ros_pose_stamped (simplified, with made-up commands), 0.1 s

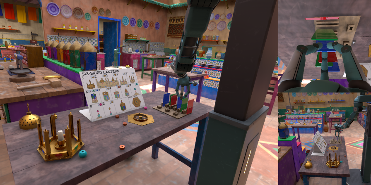R 363 -402 106, 0 0 -100, 52 86 0, 16, tips 0 -16 153, 14 8 153, -14 8 153. Base. Camera -268 599 466, 70 -65 -29, -66 -75 6
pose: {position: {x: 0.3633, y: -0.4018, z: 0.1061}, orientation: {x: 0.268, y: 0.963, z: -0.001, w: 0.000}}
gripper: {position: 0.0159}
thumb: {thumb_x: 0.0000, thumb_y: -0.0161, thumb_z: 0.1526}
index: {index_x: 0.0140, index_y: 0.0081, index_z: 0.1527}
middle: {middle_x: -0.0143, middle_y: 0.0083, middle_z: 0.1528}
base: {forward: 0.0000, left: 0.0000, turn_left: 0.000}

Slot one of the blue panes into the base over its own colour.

pose: {position: {x: 0.3633, y: -0.4017, z: 0.1060}, orientation: {x: 0.268, y: 0.963, z: -0.001, w: 0.000}}
gripper: {position: 0.0057}
thumb: {thumb_x: 0.0000, thumb_y: -0.0120, thumb_z: 0.1526}
index: {index_x: 0.0096, index_y: 0.0054, index_z: 0.1526}
middle: {middle_x: -0.0099, middle_y: 0.0056, middle_z: 0.1527}
